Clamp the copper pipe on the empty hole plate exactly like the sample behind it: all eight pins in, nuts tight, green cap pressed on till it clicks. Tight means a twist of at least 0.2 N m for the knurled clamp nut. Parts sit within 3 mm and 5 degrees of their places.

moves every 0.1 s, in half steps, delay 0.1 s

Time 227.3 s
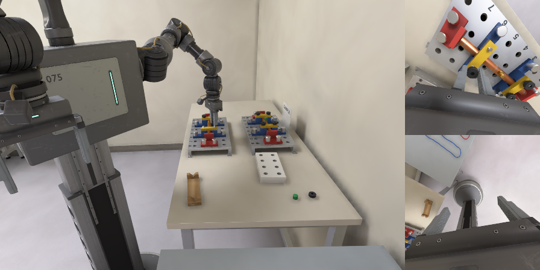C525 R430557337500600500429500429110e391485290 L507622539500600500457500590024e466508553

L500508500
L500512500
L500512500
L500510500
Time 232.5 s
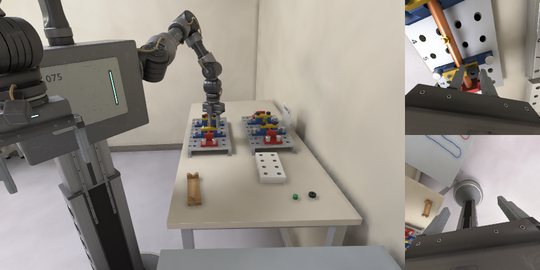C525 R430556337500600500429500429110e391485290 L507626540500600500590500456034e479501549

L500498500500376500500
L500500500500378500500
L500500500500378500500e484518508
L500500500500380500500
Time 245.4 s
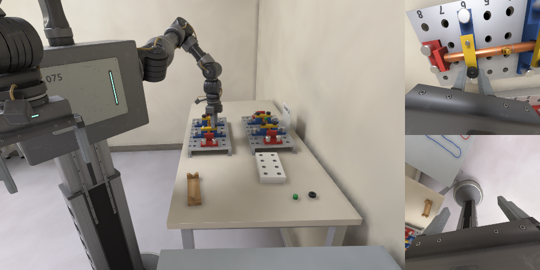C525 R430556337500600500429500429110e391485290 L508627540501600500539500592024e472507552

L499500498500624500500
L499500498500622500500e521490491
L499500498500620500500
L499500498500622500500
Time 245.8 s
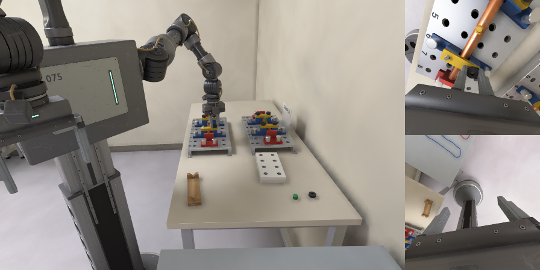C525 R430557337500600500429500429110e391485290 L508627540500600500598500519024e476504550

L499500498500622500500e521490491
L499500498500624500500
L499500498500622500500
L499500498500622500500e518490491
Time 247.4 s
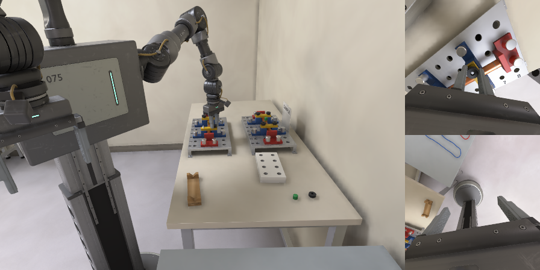C525 R430556337500600500429500429110e391485290 L508627540500600500421500438024e489497544

L498498501500560500500
L500500500500484500500
hold
hold
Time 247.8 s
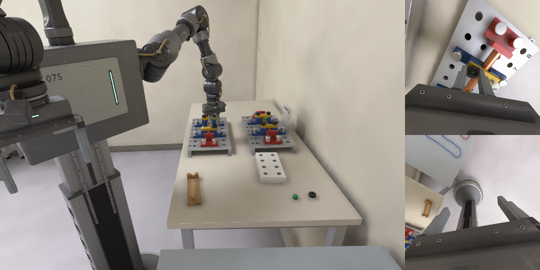C525 R430557337500600500429500429110e391485290 L507627540500600500405500469025e490497543

hold
hold
L500498500500516500500
L500498500500534500500
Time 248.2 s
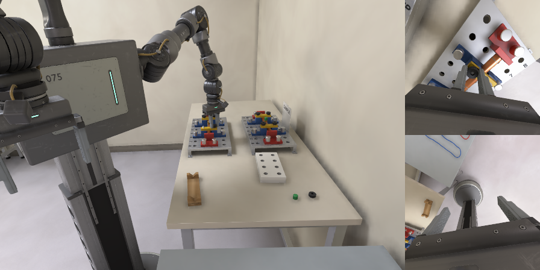C525 R430557337500600500429500429110e391485290 L508627540500600500411500454024e490497543

L500498500500544500500e502498499
L500498500500544500500
L500498500500528500500
L500498500500514500500
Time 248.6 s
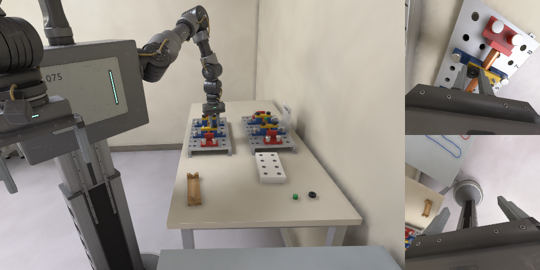C525 R430556337500600500429500429110e391484290 L508627540500600500402500479025e491497543

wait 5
L499496498
hold
hold
L499496498500516500500
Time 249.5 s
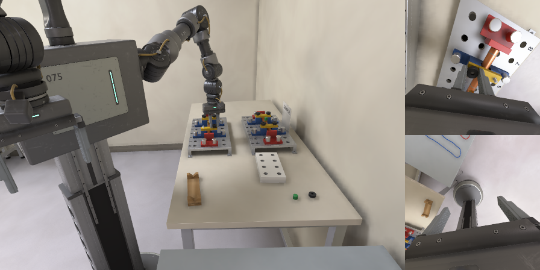C525 R430556337500600500429500429110e391484290 L508627540500600500402500482025e491496542

L499496498500528500500
L500496500500524500500
hold
hold
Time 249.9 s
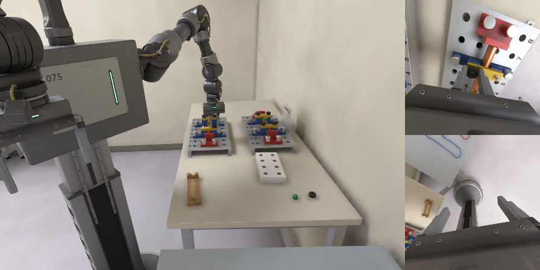C525 R430556337500600500429500429110e391484290 L508627540500600500400500495024e492496542

L500496500500516500500
L500496500500530500500
L500496500500524500500
L499498498500512500500
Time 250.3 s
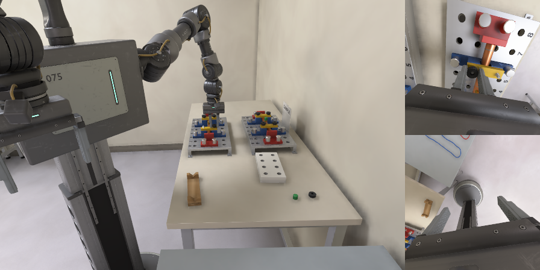C525 R430556337500600500429500429110e391484290 L508627540500600500400500507025e492496542

hold
hold
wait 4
L498498497500502500514
L498498497500502500510
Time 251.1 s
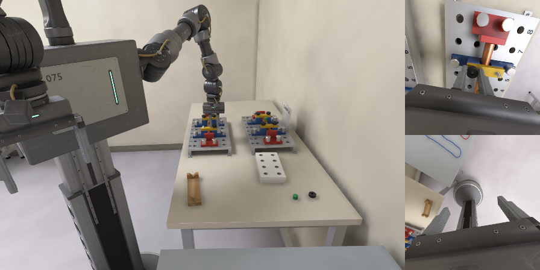C525 R430556337500600500429500429110e391484290 L508627540500600500400500509024e493496541

hold
L500498500
hold
hold
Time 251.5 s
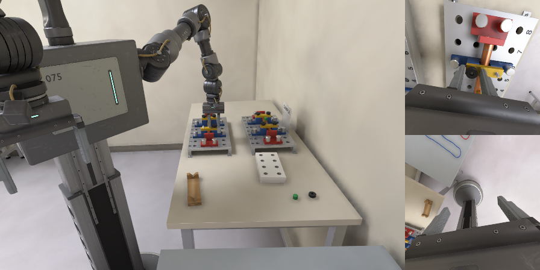C525 R430557337500600500429500429110e391484290 L507627539500600500400500510034e493496541

L500490500
L500474500
L507462488500496500506
L521464467500488500500
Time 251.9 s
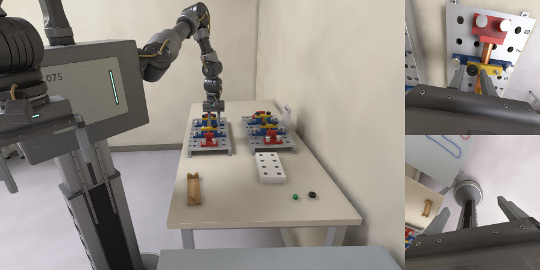C525 R430556337500600500429500429110e391484290 L508624539500600500400500510034e492493541

L542476441500476500500e512492490
L564492415500466500500e534514490
L577504396500456500500e553534486
L582512388500448500500e565548486
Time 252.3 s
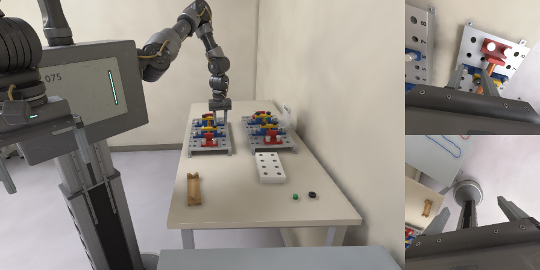C525 R430556337500600500429500429110e391485290 L517619526500600500400500491040e494491539

L580516389500440500500
L580516389500430500500
L579518390500422500500
L580520392500414500500
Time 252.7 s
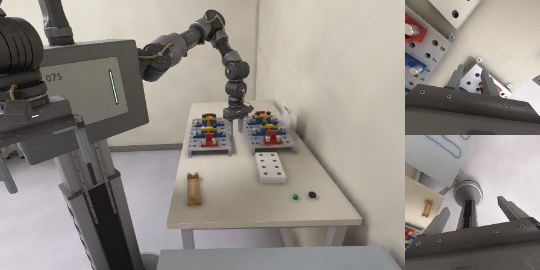C525 R430557337500600500429500429110e391484290 L534622503500600500414500448040e508503535

L578520393500410500500
L578520393502406499500
L576520397502406499500
L573522397502406499500
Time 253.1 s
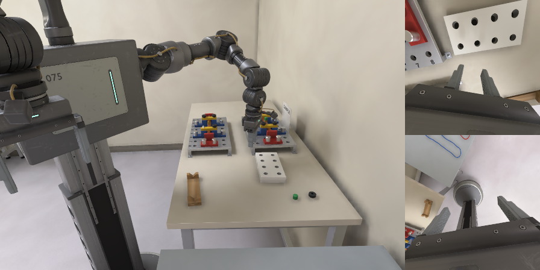C525 R430556337500600500429500429110e391484290 L550626481500600500462500408040e522523528

L576522394500406500500
L577524392500410500500e558584399
L579526390502416499500e558558385
L582526388502422499500e559530372
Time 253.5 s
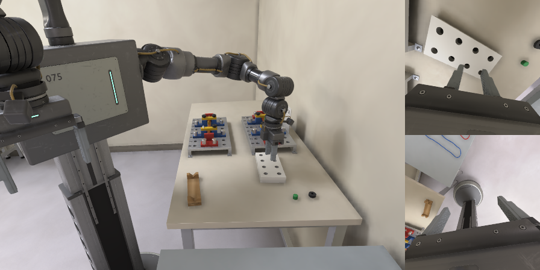C525 R430557337500600500429500429110e391484290 L565631460499600499526499403040e533544511

L580528392502430499500e553512367
L582528393502438496500e544502360
L579530398502448496500e533508354
L574532405501458497500e519512351
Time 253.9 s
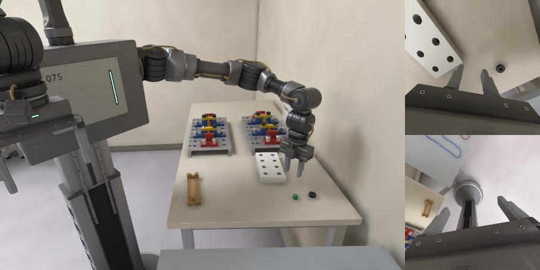C525 R430557337500600500429500429110e391484290 L582637437499600500567501426040e544549484

L559534425501468497500e508516363
L543532450501478497500e497514390
L526526473501488497500
hold
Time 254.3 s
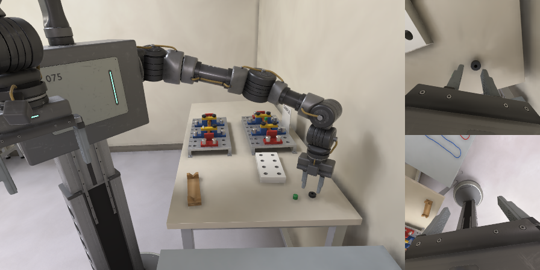C525 R430557337500600500429500429110e391484290 L592643422499600500581501442040e546551455

hold
L503500505501500497500
hold
hold
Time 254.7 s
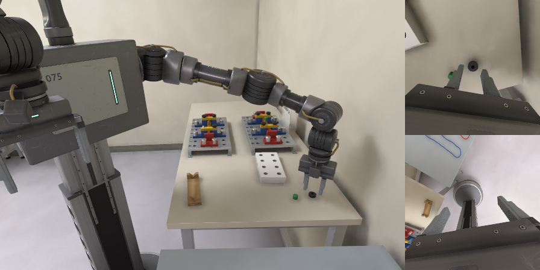C525 R430556337500600500429500429110e391484290 L593644422500600500582500443040e545552452

hold
hold
hold
L501500502
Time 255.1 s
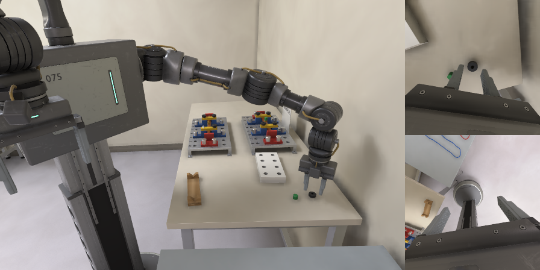C525 R430557337500600500429500429110e391484290 L593644422500600500582500443040e545552452

L501502502
hold
L500500500
hold
L500500500
